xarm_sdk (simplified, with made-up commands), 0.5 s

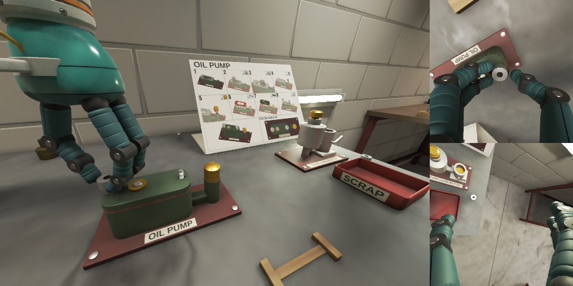R 474 -409 1134, 53 -20 -82, 52 -70 50, 126, tips 0 -75 146, 12 74 147, -12 74 147. L 349 133 916, 0 1 -100, 18 98 1, 23, tips 0 21 145, 12 -19 147, -12 -19 146. Base. Camera 197 -1 1022, 92 -1 -39, -2 -100 0
right.set_servo_cartesian([474.4, -409.2, 1133.5, 148.7, -15.2, 45.6])
right.set_gripper_position(850)
right.move_thumb(0.0, -74.9, 145.6)
right.move_index(11.5, 73.7, 146.7)
right.move_middle(-11.5, 73.7, 146.7)
left.set_servo_cartesian([349.2, 132.9, 915.9, 179.4, 0.1, 169.9])
left.set_gripper_position(154)
left.move_thumb(0.0, 20.9, 145.1)
left.move_index(11.5, -19.3, 146.7)
left.move_middle(-11.5, -18.9, 146.1)
base.move(0.0, 0.0, 0.0)

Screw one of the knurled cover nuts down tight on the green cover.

right.set_servo_cartesian([474.8, -409.2, 1133.4, 148.7, -15.2, 45.6])
right.move_index(11.5, 73.6, 146.8)
right.move_middle(-11.5, 73.6, 146.8)
left.set_servo_cartesian([349.3, 133.9, 916.1, 179.4, 0.1, 172.0])
left.set_gripper_position(102)
left.move_thumb(0.0, 16.9, 145.2)
left.move_index(11.5, -14.3, 146.7)
left.move_middle(-11.5, -14.9, 146.1)
base.move(0.0, -0.1, 0.0)
